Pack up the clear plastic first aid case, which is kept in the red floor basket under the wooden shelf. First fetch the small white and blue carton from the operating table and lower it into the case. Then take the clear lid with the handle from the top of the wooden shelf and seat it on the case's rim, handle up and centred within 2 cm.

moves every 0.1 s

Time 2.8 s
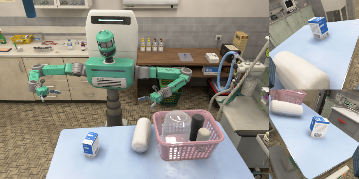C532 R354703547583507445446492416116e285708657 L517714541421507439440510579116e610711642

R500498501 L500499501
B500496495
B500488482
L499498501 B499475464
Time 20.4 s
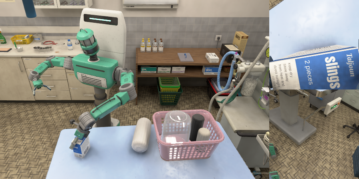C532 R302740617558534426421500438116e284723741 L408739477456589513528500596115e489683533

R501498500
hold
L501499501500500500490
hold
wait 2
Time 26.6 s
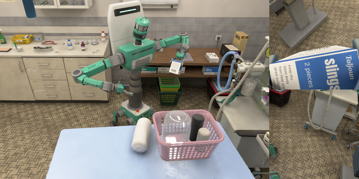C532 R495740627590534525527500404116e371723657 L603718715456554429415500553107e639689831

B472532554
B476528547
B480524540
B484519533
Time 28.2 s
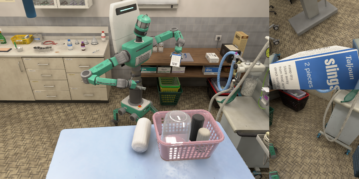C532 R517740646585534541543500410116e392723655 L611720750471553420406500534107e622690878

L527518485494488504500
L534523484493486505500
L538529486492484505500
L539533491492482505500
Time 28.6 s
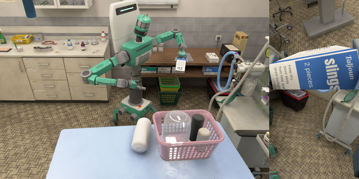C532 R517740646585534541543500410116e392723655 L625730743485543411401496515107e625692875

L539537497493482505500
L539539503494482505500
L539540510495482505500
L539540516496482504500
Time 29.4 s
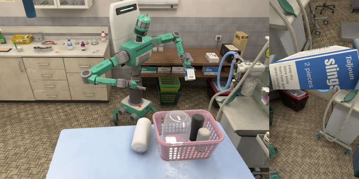C532 R517740646585534541543500410116e392723655 L657762755528534410408484465107e625701875

L536527537501481501500e496504507
L535523539502480501500e497502506
L535518540502480501500e496500507
L533514541502480501500
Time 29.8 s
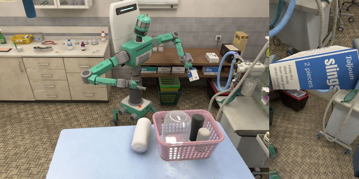C532 R517740646585534541543500410116e392723655 L672772771551537422421484441107e623702878

L532509541502481501500
L530506541502481501500
L528503541502480500500
L525500539502480500500
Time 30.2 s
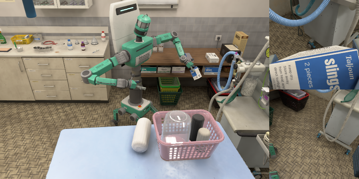C532 R517740646585534541543500410116e392723655 L684775788570539441441486421107e620703882

L523497539502480500500
L521494538502480500500
L519493537502480500500
L517490536501480500500
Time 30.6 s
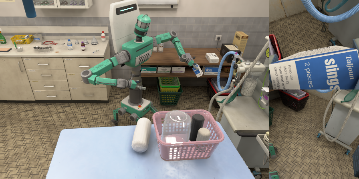C532 R517740646585534541543500410116e392723655 L693774804584541464466488407107e617703885

L514488535501480501500
L511487534502481501500
L507485532502481501500
L505484531502480501500
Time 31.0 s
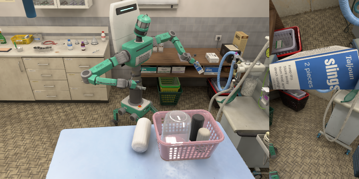C532 R517740646585534541543500410116e392723655 L698769818589544489493490401107e614703888

L501482530502480502500
L498481529503481502500
L495479528503481502500
L492478526503481502500
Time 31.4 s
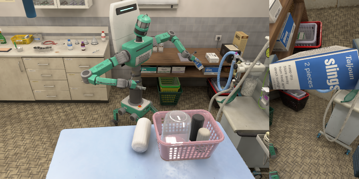C532 R517740646585534541543500410116e392723655 L697762830587547515520494402107e613703890

L490478523503483503500
L490480519504486503500
L491484513503490501500
L493488508502493500500
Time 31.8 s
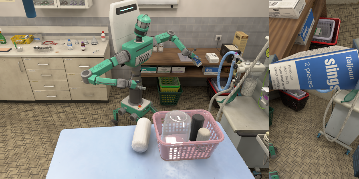C532 R517740646585534541543500410116e392723655 L694756837581549533538499407107e612703890

L496492504
hold
hold
L499498500500500500500
hold
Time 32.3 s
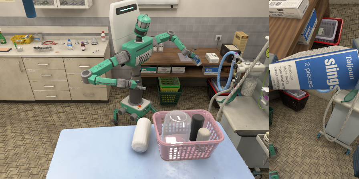C532 R517740646585534541543500410116e392723655 L693755838580549535540500408107e612703890

B503502500
B508506500
B515510499
B521514499
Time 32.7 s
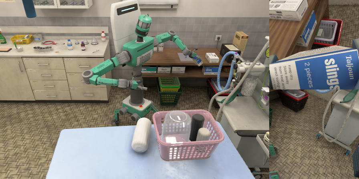C532 R521740645585534540543500410116e395723655 L698754837580548535539500408107e615703890

B526519499
B531523499
B537526499
B542529498
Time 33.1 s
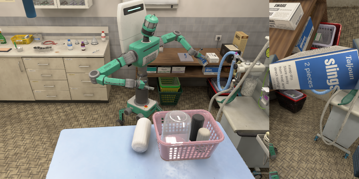C532 R538740646585534540543500410116e411723655 L715755837580548534539500408107e631703890

B547532498
B550534498
B553537498
B556539498
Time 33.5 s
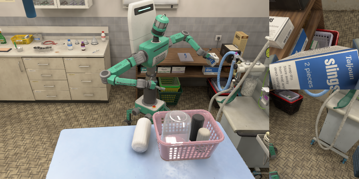C532 R562740644585534540542500409116e435723655 L741755834581548534539500408107e657703888

B559541498
B561542497
B562543497
B562543498
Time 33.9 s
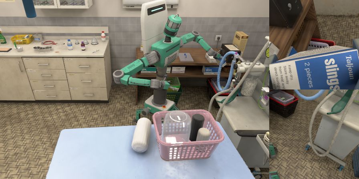C532 R593740643585534539542500409116e464723654 L773755832581549533538500407107e688703886

B562543498
B562543497
L499498500 B560542497
B558540498
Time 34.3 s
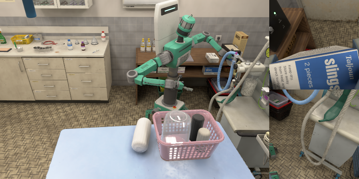C532 R623740641586534538541500409116e495723654 L804755829581549533537500407107e720703883

B555538498
B552536498
B549534498
B545532498
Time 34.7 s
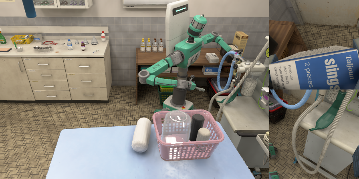C532 R648740640586534538540500409116e521723653 L831755826581549532537500407107e747703881

B540529498
B535525499
B530521499
B525517499
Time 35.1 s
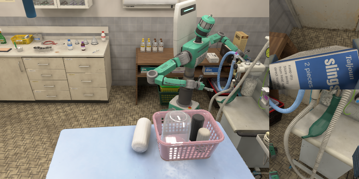C532 R665740639586534538540500408116e539723653 L848756825581549532536500407107e767703880

B519512499
B513508500
B506504500
hold
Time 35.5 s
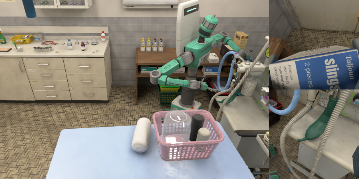C532 R670740638586534538540500408116e546723652 L854755824581549532536500407107e774703879

hold
hold
hold
hold
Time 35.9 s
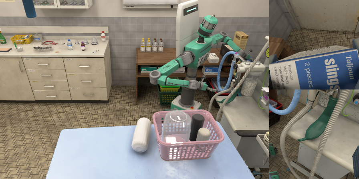C532 R670740638586534537540500408116e546723652 L853755824581549532536500407107e774703879

hold
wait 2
L499498500
R499502500e500503499 L499501500e501503500
R499507500e500508499 L499506500e500508500
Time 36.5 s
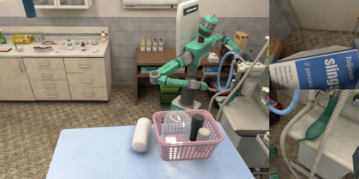C532 R670741639586534537540500408116e546723652 L853756824581549532536500407107e774703879

R499512500e500514500 L499511500e500514500
R499517500e500519500 L499516500e500518500
R499522501e500521500 L499521501e501521499
R499526500e500522500 L499525500e502521498
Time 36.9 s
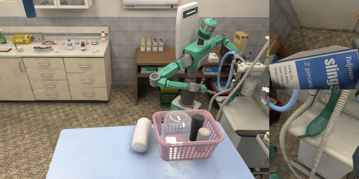C532 R670748638586534537540500408116e546730652 L853763824581549532536500407107e774710879

R499524500e500521499 L499523500e502520499
R499522500e500521499 L499521500e501521499
R499521501e500522500 L499519500e500522500
R499521501e500521500 L498520500e500521500
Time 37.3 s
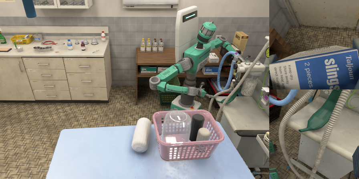C532 R670759639586534537540500408116e546740652 L854773824581549532536500407107e774719878

R499519500e500520500 L498519500e500520500
R498518500e500519499 L499517500e500519500
R498519500e500521499 L499518500e500521500
R499521500e500522499 L499519500e500522500
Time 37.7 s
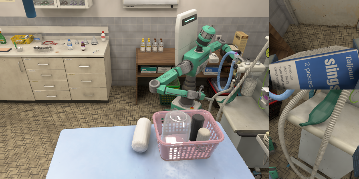C532 R670767639586534537540500408116e546748652 L853782824582548532536500407107e774728878

R500522500e501523499 L499521500e500523500
R499521500e501522499 L499520500e500522500
R499521500e500522500 L499520501e500522500
R499520500e500521500 L499518500e500521500
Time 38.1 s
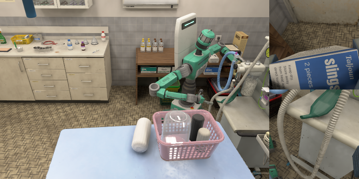C532 R670777638586534538540500408116e546758652 L853792824581549532536500407107e774737878

R499517500e500520499 L499517500e500520500
R499519500e500521500 L499519500e500521500
R499520501e500521500 L499518500e500521500
R499519500e500520500 L499518501e500520500
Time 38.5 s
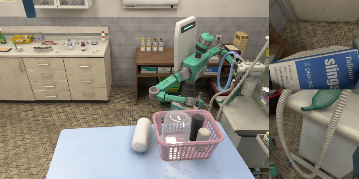C532 R670785638586534537540500408116e546766652 L853800824581549532536500407107e774746879

R499518500e500519499 L499516500e500519500
R499517500e500520499 L499516500e500520500
R499514500e500520499 L499512500e499522501
R499508500e500514499 L499507500e499515501
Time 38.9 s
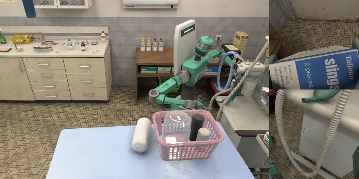C532 R670792638586534537540500408116e546775652 L853807824581549532536500407107e774755879

L499502500e500506500
hold
R499500500
hold
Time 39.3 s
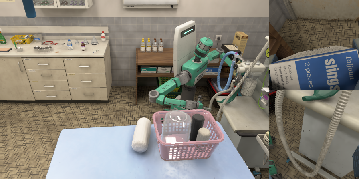C532 R670793638586534538540500408116e546776652 L853808824581549532536500407107e774756879

hold
L494502502500496500500
L487507504499492501500
L480513506499488501500
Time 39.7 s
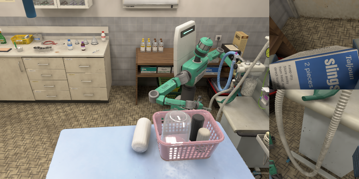C532 R670793638586534537540500408116e546776652 L851810825579549536541500409107e775755878

L475516508498485502500
L472518509498483502500
L471518509498482502500
L471519509498482502500
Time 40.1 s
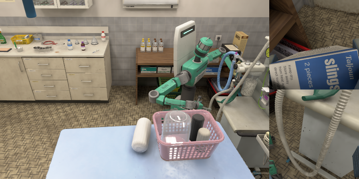C532 R670793638586534537540500408116e546776652 L840818828568552551561499421107e780753873

L472519509498482503500e512499486
L473518509498482503500
L474519509498482502500
L478519509498482502500
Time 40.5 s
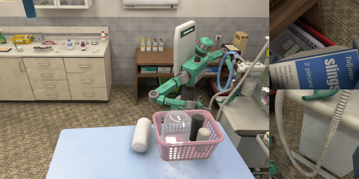C532 R670793638586534537540500408116e546776652 L829826832551556565579499439107e784752867

L482519509498482502500
L487519509497482502500
L491520509497483501500
L496520509497483501500
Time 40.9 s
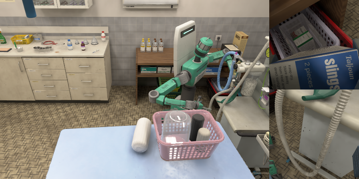C532 R670793638586534537540500408116e546776652 L824835836532559574592499461107e788753862

L499520509497483501500
L501519508497483501500
L501519508497484500500
L501517507497485500500
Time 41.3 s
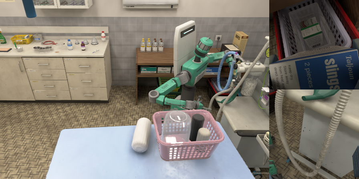C532 R670793638586534537540500408116e546776652 L824844839512562578599500485107e791756856

L501513506497488500500
L501509505498491500500
L500506503499494500500
hold
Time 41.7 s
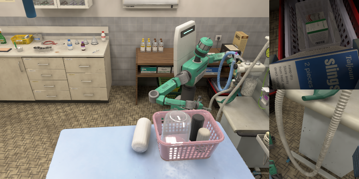C532 R670793638586534537540500408116e546776652 L824849841501564577600500499107e792758854

hold
hold
hold
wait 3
L501500513499500500500
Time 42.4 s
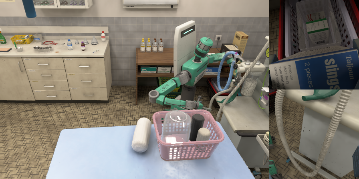C532 R670793638586534537540500408116e546776652 L824850842501564577600500499107e792758854

L501503526
L501507538498500500500
L501508543498500500500
L501508546
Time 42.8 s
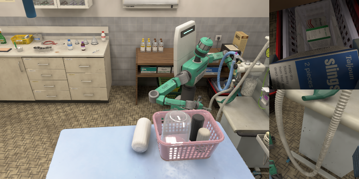C532 R670793638586534538540500408116e546776652 L825853858500566575600500500107e787758862

L501510546498500500500
L501517540
L500525534498500500500
L500532522498500499500
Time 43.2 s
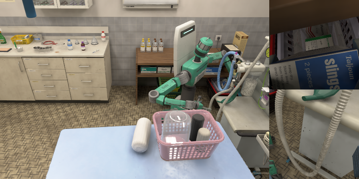C532 R670793638586534537540500408116e546776652 L826862874499568574600501500107e783760868

L500534512497500499500
L499533504497501500500
L499530502496501500500
L499529502495500500500
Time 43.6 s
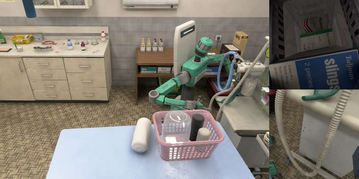C532 R670793638586534537540500408116e546776652 L826877876500571571600500499107e787765861

L499527502495500499500
L499525504494500499500
L500522505492500500500
L499517506491500500500
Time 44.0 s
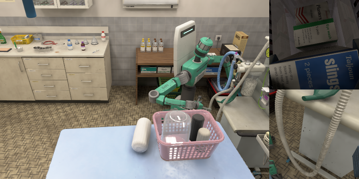C532 R670793638586534537540500408116e546776652 L826887877500576565600500500107e789771857

L499514506490500500500
L498513507488500500500
L500511504490500500500
L500512504491500500500
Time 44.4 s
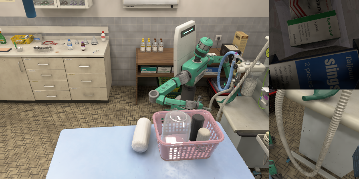C532 R670793638586534537540500408116e546776652 L826894880500585553600501500107e787773859

L500514504491500499500
L499516503491500499500
L499518503491500500500
L500521504491500500500
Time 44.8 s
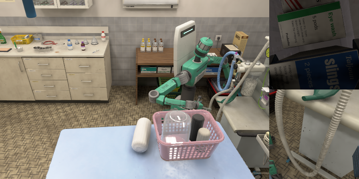C532 R670793638586534537540500408116e546776652 L826902881500591542600500500107e786777859

L500522504491500500500
L499523503491500499500
L499523501491500499500
L500523500493500500500
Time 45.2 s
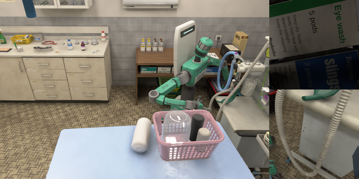C532 R670793638586534537540500408116e546776652 L826913882500595530600500500107e784787857

L500521500494500500500
L500519499496501499500
L500516500497501499500
R499499500 L500514499498500500500
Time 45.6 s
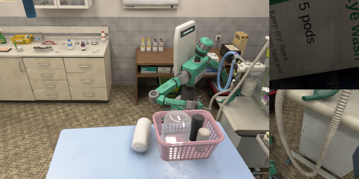C532 R670793638586534537540500408116e546776652 L826921882500597525600500499107e779799854

L499511500
L499506500
hold
L500498500
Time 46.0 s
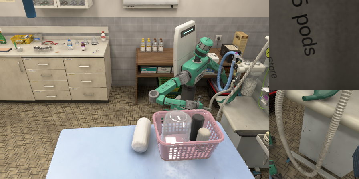C532 R670793639586534537540500408116e546776652 L826924882500597524600500500107e776805851

hold
L499497500499500500500
L500497500
L500497500
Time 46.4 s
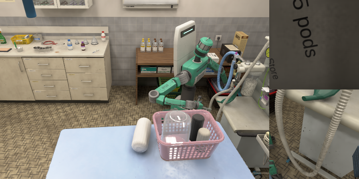C532 R670793639586534537540500408116e546776652 L826924882500597524600500500107e776805851

hold
L500498500500500499510
hold
L500498500500500500500
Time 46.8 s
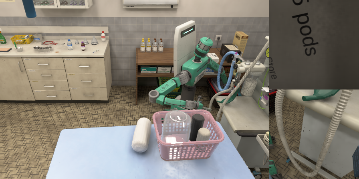C532 R670793639586534537540500408116e546776652 L826924882500597524600500500107e776805851

hold
L499497500
hold
L500496500
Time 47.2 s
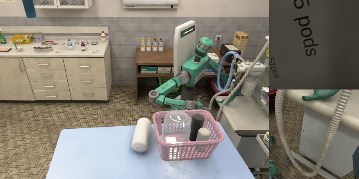C532 R670793639586534537540500408116e546776652 L826924882500597524600500500116e776805851

L500489499501500500500
L500479499503500499500
L500469500505500499500
L499464500506500500500
